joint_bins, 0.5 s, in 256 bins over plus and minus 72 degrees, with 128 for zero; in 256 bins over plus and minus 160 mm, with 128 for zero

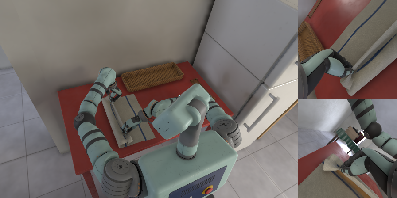R joints 71 39 -67 117 79 -38 9, 380 100 50, 1 41 -91, 1 91 41, 0, tips 12 33 105, 18 40 105, 5 43 106. L joints 85 31 -52 60 115 -109 -14, 609 97 50, 0 41 -91, 2 91 41, 0, tips 12 -33 105, 18 -40 105, 4 -38 105. Torso joints 178. Base. Camera -120 294 947, 56 -34 -75, -42 -90 10

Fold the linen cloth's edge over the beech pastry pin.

119 128 126 124 127 139 112 0 128 128 128 128 128 128 128 128 128 126 123 125 123 120 132 126 0 128 128 128 128 128 128 128 128 128 128 128 128 128
